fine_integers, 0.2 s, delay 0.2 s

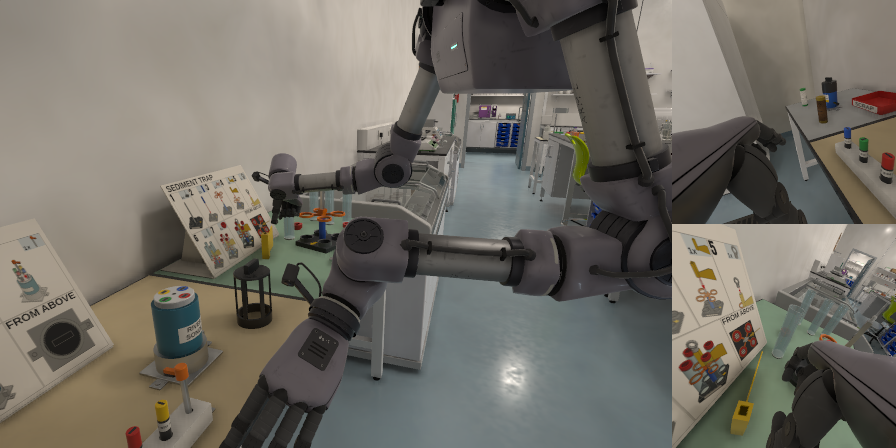R 471 -537 919, 25 -1 -97, -21 -98 -4, 24, tips 15 20 108, 23 74 109, 5 44 74, -11 40 66, -27 38 59. L 325 315 931, 44 12 -89, -16 -96 -22, 96, tips 15 12 123, 26 -105 124, 5 -106 125, -16 -106 122, -40 -102 103. Base. Camera 213 667 1284, 6 -96 -29, -100 -6 0
47068,-53700,91931,-30805,3383,-4007,2400,1523,1954,10845,2334,7355,10942,500,4354,7433,-1129,3997,6609,-2710,3785,5905,32536,31547,93126,-28760,3085,-6518,9600,1501,1199,12308,2592,-10543,12443,500,-10620,12530,-1612,-10640,12166,-3973,-10204,10318,0,0,0

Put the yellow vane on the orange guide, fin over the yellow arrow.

49896,-52529,90701,-31083,2225,-3300,2432,1513,1937,10843,2306,7363,10937,500,4391,7427,-1155,3971,6557,-2717,3783,5913,32517,31546,93112,-28781,3094,-6514,9600,1500,1195,12310,2592,-10540,12445,500,-10616,12531,-1612,-10642,12165,-3972,-10202,10318,-10,-3,-1
